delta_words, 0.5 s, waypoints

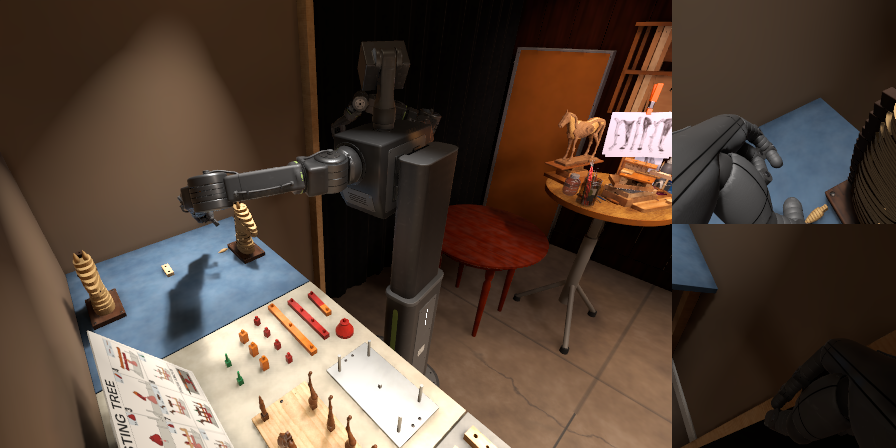R 3 469 1538, 0 100 0, -94 0 33, 0, tips 13 32 104, 14 47 105, 5 36 62, -8 34 55, -18 33 50. L -459 639 1110, 31 92 23, 62 -1 -78, 19, tips 13 -17 90, 14 -60 91, 5 -37 63, -8 -33 55, -18 -33 50. Base. Camera 789, -1 51 86, 100 2 0

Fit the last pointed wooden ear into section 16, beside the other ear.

R right 0 tipaway 0t500500501i500500500m500500500r500500500l500500500 L left 27 down 116 away 3 tipaway 6 ccw 7 tipright 7 close 4t501498500i500501501m501500500r500499500l500500499 B500500500
